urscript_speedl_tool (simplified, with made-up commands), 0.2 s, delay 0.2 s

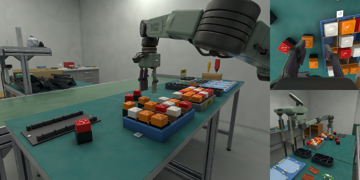R 61 132 664, 1 100 0, 64 0 -76, 52. Base. Camera 241, 0 21 98, 100 0 0

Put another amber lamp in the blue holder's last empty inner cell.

speedl(in_tool([0.000, -0.010, 0.027, 0.00, 0.00, 0.00]), a=5)
rq_move(144)
set_base([0.000, 0.000, 0.00])
